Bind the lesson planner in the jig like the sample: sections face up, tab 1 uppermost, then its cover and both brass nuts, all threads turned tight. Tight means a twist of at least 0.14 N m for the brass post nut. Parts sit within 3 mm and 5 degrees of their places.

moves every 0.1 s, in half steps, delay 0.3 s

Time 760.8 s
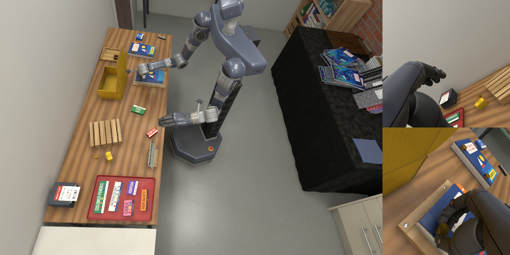C557 R442820551499600501478499598013t516532624i524561625m506560624r490543556l478541551e517777563 L502752407443582494582557508096t515512623i521394624m504394625r487393622l472396602e574782455

Rt501510497i499496498m500497499
R502498502498496500500t500503500i500499500m500499500
R502498502498490500500t500499500i500501500m500501500
R502498500500478500500t500498500i500502500m500502500
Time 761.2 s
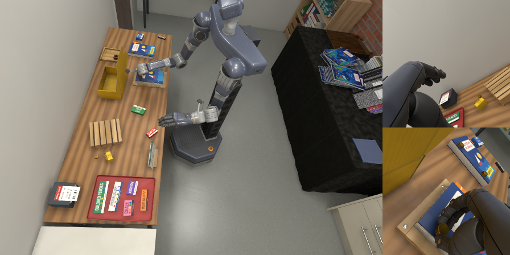C557 R442820551500600500480500598013t516532624i524561625m506560625r490543556l478541551e516777563 L502752408443582494582557508096t515512623i521394624m504394625r487393622l472396602e574782455

R500500500500460500500t500497500i500503500m500504500
R502502500498434500500t500496500i500504500m500505500
R502500498498410502500t500495500i500504501m500507500r500498504l500500503
R502498498498402502500t499497500i500504500m500505500r500499503l500499503
